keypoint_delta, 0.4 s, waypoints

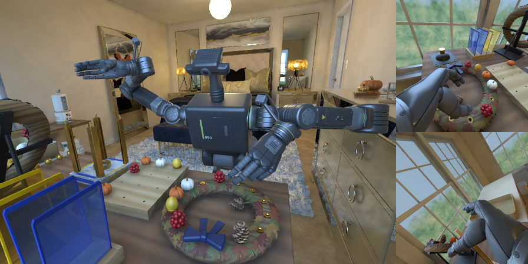R -386 -40 749, -33 18 -93, -94 -15 30, 96, tips 15 -12 123, 21 106 124, 4 106 125, -13 107 122, -28 104 102. L 94 255 486, -59 76 28, 43 0 90, 57, tips 15 -11 124, 23 -83 125, 6 -83 125, -10 -41 65, -22 -39 60. Base. Camera 357, -1 27 96, 100 4 0

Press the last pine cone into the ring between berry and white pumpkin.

R500500500499500500499500500 L534503475502500505497500497t500500500i500500500m500500500r500500500l500500500 B500500500
